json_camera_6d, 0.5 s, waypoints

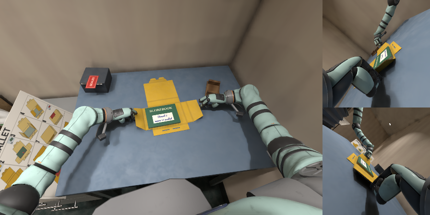R 188 -3 726, -59 44 68, -80 -37 -47, 0, tips 18 37 68, 15 37 103, 5 37 63. L -122 54 688, 36 37 86, -82 56 11, 0, tips 17 -37 68, 15 -37 104, 5 -37 62. Base. Head -17 50. Camera 1391, 3 -57 -82
{"right": {"position": [0.188, -0.003, 0.726], "rotation": [-0.045, 0.821, -0.569, -0.805, -0.367, -0.466], "gripper": 0.000, "thumb": [0.018, 0.037, 0.068], "index": [0.015, 0.037, 0.103], "middle": [0.005, 0.037, 0.063]}, "left": {"position": [-0.122, 0.054, 0.688], "rotation": [0.443, 0.743, -0.502, -0.821, 0.561, 0.105], "gripper": 0.000, "thumb": [0.017, -0.037, 0.068], "index": [0.015, -0.037, 0.104], "middle": [0.005, -0.037, 0.062]}, "base": [0.000, 0.000, 0.000], "head": [-0.296, 0.875]}

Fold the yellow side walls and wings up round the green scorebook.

{"right": {"position": [0.176, -0.010, 0.711], "rotation": [-0.044, 0.821, -0.570, -0.804, -0.368, -0.468], "gripper": 0.000, "thumb": [0.018, 0.037, 0.068], "index": [0.014, 0.042, 0.105], "middle": [0.005, 0.037, 0.063]}, "left": {"position": [-0.122, 0.054, 0.689], "rotation": [0.443, 0.743, -0.502, -0.822, 0.560, 0.103], "gripper": 0.000, "thumb": [0.018, -0.037, 0.068], "index": [0.013, -0.044, 0.106], "middle": [0.005, -0.037, 0.062]}, "base": [0.000, 0.000, 0.000], "head": [-0.294, 0.874]}
